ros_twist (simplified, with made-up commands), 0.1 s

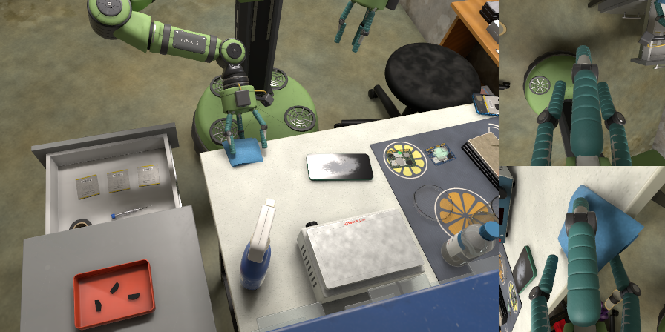R 513 -204 261, 83 0 -56, -28 -87 -41, 76. L 363 84 414, 30 -30 -90, 44 -80 41, 46. Camera 1010 -369 1051, -48 17 -86, 25 97 5

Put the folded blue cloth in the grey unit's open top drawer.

right_twist: {linear: {x: 0.006, y: 0.009, z: 0.030}, angular: {x: 0.00, y: 0.00, z: 0.00}}
right_gripper: {position: 0.076}
left_twist: {linear: {x: 0.000, y: 0.000, z: 0.000}, angular: {x: 0.00, y: 0.00, z: 0.00}}
left_gripper: {position: 0.046}
